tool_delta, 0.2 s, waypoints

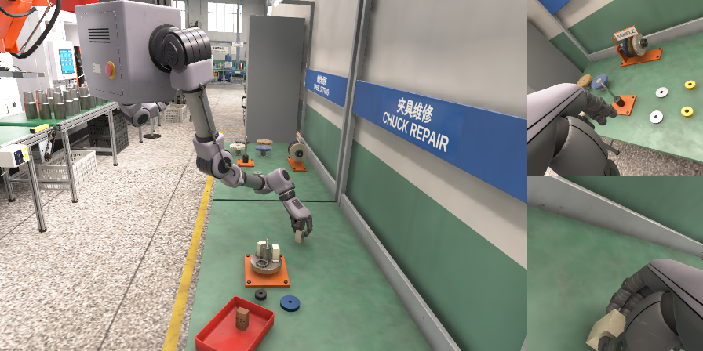R 170 641 1162, 0 100 0, 79 0 -62, 24, tips 15 28 123, 22 67 125, 5 67 125, -11 40 64, -27 38 58. L -323 335 1788, 0 100 0, -66 0 -75, 96, tips 15 12 123, 26 -105 124, 5 -106 125, -16 -106 122, -40 -102 103. Base. Camera 685, 2 34 94, 100 -4 0

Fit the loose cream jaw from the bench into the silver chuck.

R500500500500500500484t502517496i499491498m500492497r500500497l500500498 L500500500 B500500500
